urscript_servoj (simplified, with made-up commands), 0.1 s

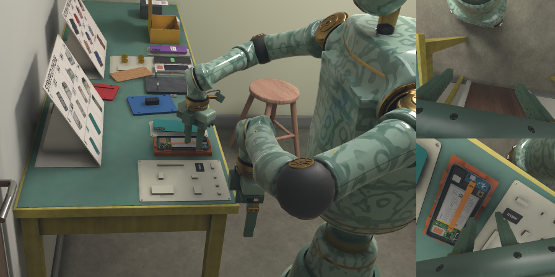R joints 48 56 -60 109 96 -106 36, 414 -293 54, 0 0 -100, -71 71 0, 34. L joints 92 37 -106 127 103 -93 121, 336 126 118, 0 1 -100, 0 100 1, 110. Torso joints 368. Base. Camera 581 1031 859, -14 -85 -51, -99 10 9
right: servoj([0.8306, 0.9701, -1.0410, 1.9050, 1.6760, -1.8495, 0.6223])
right: rq_move(176)
left: servoj([1.5971, 0.6375, -1.8575, 2.2222, 1.8044, -1.6165, 2.1040])
left: rq_move(0)
set_torso([0.368])
set_base([0.000, 0.000, 0.0000])

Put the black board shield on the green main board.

right: servoj([0.8322, 0.9256, -1.0646, 1.9469, 1.6658, -1.8864, 0.3073])
left: servoj([1.5961, 0.6373, -1.8575, 2.2211, 1.8038, -1.6161, 2.1030])
